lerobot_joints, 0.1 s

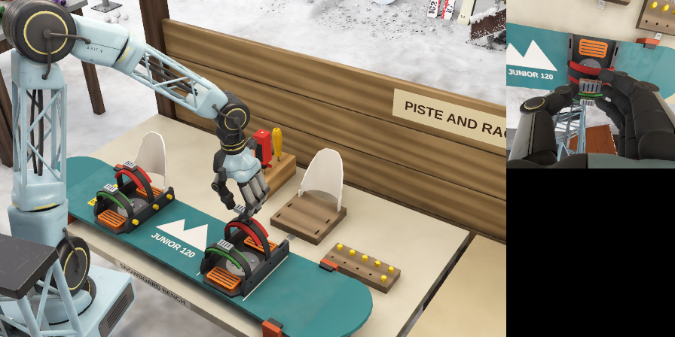R joints -4 13 -42 125 9 45 57, 465 -278 246, -1 -4 -100, -18 -98 4, 38, tips 0 -33 175, 30 22 177, 0 28 179, -30 21 177. Torso joints 544. Base. Camera -652 -810 1239, 75 33 -58, 36 -93 -6
{"j1.pos": -4.4, "j2.pos": 13.2, "j3.pos": -41.8, "j4.pos": 124.8, "j5.pos": 9.5, "j6.pos": 44.6, "j7.pos": 57.3, "grip.pos": 25, "thumb_x.pos": 0.0, "thumb_y.pos": -32.7, "thumb_z.pos": 175.5, "index_x.pos": 30.3, "index_y.pos": 22.0, "index_z.pos": 177.1, "middle_x.pos": 0.0, "middle_y.pos": 28.2, "middle_z.pos": 178.8, "ring_x.pos": -30.3, "ring_y.pos": 21.4, "ring_z.pos": 176.9, "t1.pos": 544.4, "forward.pos": 0.0, "left.pos": 0.0, "turn_left.pos": 0.0}

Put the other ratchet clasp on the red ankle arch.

{"j1.pos": -4.3, "j2.pos": 14.0, "j3.pos": -41.3, "j4.pos": 126.3, "j5.pos": 10.4, "j6.pos": 41.8, "j7.pos": 57.1, "grip.pos": 15, "thumb_x.pos": 0.0, "thumb_y.pos": -27.8, "thumb_z.pos": 173.8, "index_x.pos": 30.3, "index_y.pos": 22.3, "index_z.pos": 176.9, "middle_x.pos": 0.0, "middle_y.pos": 19.9, "middle_z.pos": 176.5, "ring_x.pos": -30.3, "ring_y.pos": 21.3, "ring_z.pos": 177.0, "t1.pos": 544.4, "forward.pos": -0.1, "left.pos": 0.0, "turn_left.pos": 0.0}
